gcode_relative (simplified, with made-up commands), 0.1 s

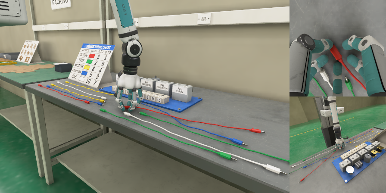R 512 -145 17, -2 8 -100, 23 -97 -9, 39, tips 0 -28 146, 26 -8 146, 16 22 146, -16 21 146, -26 -8 146. Camera -80 -672 302, 77 57 -29, 59 -80 2

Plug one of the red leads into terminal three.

G91 G1 X0.0 Y-0.1 Z-1.0 A0.0 B0.0 C0.0 S33.7
M100 (thumb) 0.0 -1.2 0.0
M100 (index) -1.5 0.5 0.0
M100 (middle) -1.0 -1.0 0.0
M100 (ring) 1.0 -1.0 0.0
M100 (little) 1.5 0.5 0.0
